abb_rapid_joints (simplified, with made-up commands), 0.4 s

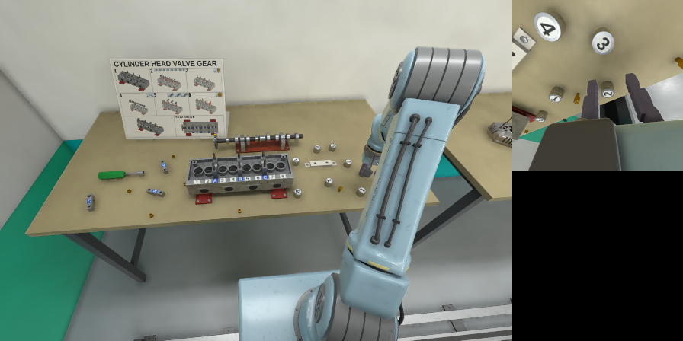R joints 24 38 -9 106 -2 42 -27, 494 -250 65, 0 0 -100, -38 -93 0, 37. Torso joints 488. Base. Camera 17 178 672, 64 -5 -76, -8 -100 0
MoveAbsJ [23.6,38.2,-8.8,106.1,-1.8,42.3,-26.6], v10, fine, tool0;
g_MoveTo 37.0;
Set_torso [488.4];
Set_base [0.0,0.0,0.0];

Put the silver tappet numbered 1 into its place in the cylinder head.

MoveAbsJ [23.6,39.1,-8.7,106.0,-1.4,41.1,-26.3], v20, fine, tool0;
